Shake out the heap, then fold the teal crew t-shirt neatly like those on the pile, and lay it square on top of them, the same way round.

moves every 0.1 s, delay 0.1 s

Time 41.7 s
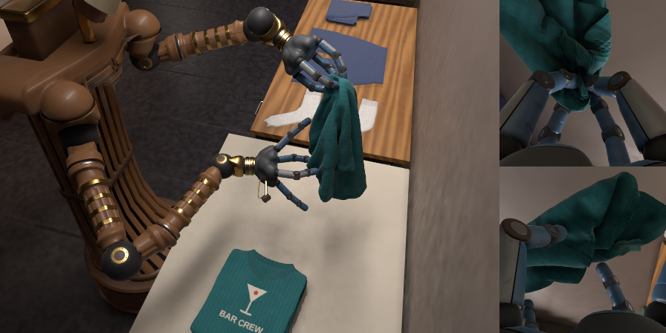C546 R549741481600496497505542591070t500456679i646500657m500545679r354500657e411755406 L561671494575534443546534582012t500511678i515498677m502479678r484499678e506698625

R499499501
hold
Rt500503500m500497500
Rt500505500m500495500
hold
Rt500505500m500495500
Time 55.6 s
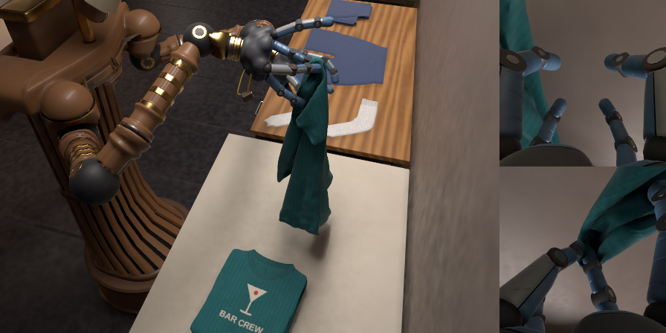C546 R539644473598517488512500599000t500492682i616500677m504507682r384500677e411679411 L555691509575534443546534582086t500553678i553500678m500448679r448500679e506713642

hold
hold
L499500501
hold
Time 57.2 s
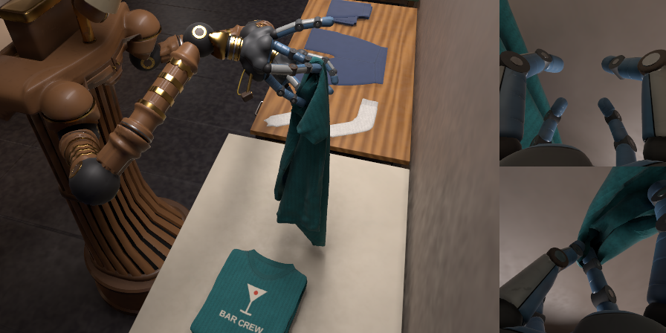C546 R539644473598517488512500599000t500492682i616500677m504507682r384500677e411679411 L555691509575534443546534582080t500550679i549500678m500450679r450500679e506713642

R499495505 L492501510t500509500i509500500m500491500r492500500
R500492507e510500505 L488502516t500514500i514500500m500486500r486500500
R501491509e515503507 L484504521t500517500i518500500m500483500r483500500
R501490510e517504508 L483507525t500518500i519500500m500482500r482500500
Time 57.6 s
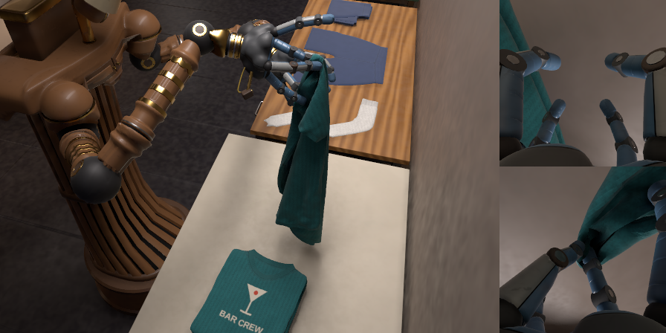C546 R539642474598517488512500599000t500492682i616500677m504507682r384500677e412678412 L552692513575534443547534582095t500558679i557500679m500443679r443500679e505714646

R501489510e516503508 L483508527t500517500i518500500m500482500r482500500
R501488509e513499508 L484508527
R500488508e510496508 L485509526r493500500
R500488507e510498508 L486509526501500502500
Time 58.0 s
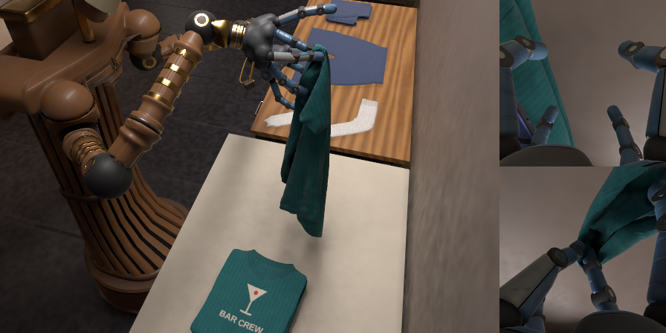C546 R541638478598517488512500599000t500492682i616500677m504506682r384500677e418678415 L545695524575534443547534582136t500578679i577500679m500423679r423500679e502718656

R500488506e513502508 L487509526500501503500
R500488506e515503509 L489510526499503506500
R501487506e514502509 L490511527499504508500
R500487506e510499508 L491511527500505509500
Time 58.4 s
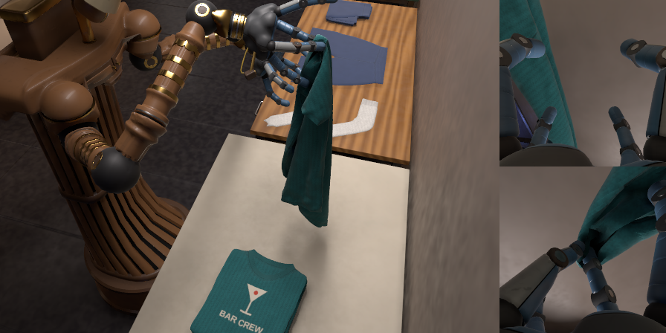C546 R541633481598517488512500599000t500492682i616500677m504506682r384500677e422678419 L540700536572537441546537581140t500580679i579500679m500420679r421500679e498724667

R499487505e507496507 L491512527500505510500
R499486505e509497508 L491512527499505509500
R499487504e512501509 L492513527499505509500
R500487503e513503509 L494514527499504510500
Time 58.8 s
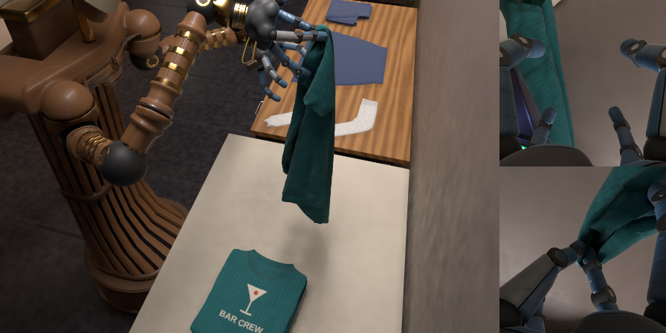C546 R542627483598517488512500599000t500492682i616500677m504506682r384500677e426676422 L536706548562545436547544577140t500580679i579500679m500420679r420500679e491732679

R500487503e512501509 L495515527499504510500
R499486503e508498508 L495516527499505509500
R498486503e506496508 L495516527499505509500
R498486502e507498508 L497515525500504509500
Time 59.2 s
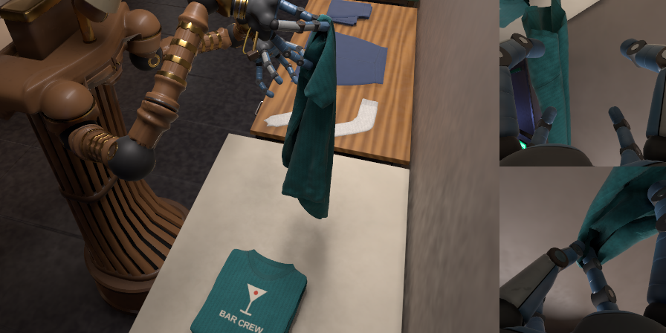C546 R543622485598517488512500599000t500492682i616500677m504506682r384500677e430675426 L533713560551552431545552573140t500580679i579500679m500420679r420500679e483742688

R499487501e510501508 L498514522500504508500
R499491500e511504507 L499511516500503506500
R499494499e510506506 L499507511500502504500
R498496499e507505504 L499503504
